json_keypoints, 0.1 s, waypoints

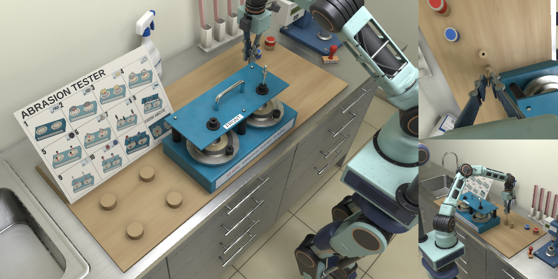R 596 7 143, -1 0 -100, -100 1 1, 14. Base. Camera -91 887 1002, 46 -46 -76, -70 -72 1
{"arm": {"points": [597.0, 7.2, 263.2, 613.3, 7.1, 143.1, 579.2, 7.3, 143.3]}, "base": [0.0, 0.0, 0.000]}

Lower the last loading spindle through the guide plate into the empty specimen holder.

{"arm": {"points": [593.5, 13.0, 351.0, 604.3, 13.0, 231.1, 584.3, 13.1, 231.0]}, "base": [0.0, -0.7, 0.000]}
